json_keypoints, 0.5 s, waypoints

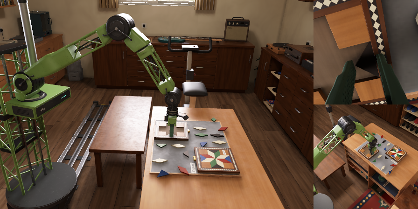R 943 92 28, 0 0 -100, 24 -97 0, 34. Base. Camera 1243 -1199 831, -27 87 -42, 95 30 2
{"arm": {"points": [943.2, 92.2, 147.6, 936.6, 117.8, 27.5, 949.6, 65.5, 27.7]}, "base": [0.0, 0.0, 0.000]}

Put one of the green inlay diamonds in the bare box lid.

{"arm": {"points": [969.9, 129.4, 168.0, 959.9, 160.2, 48.3, 984.1, 103.2, 47.7]}, "base": [0.0, 0.1, 0.000]}
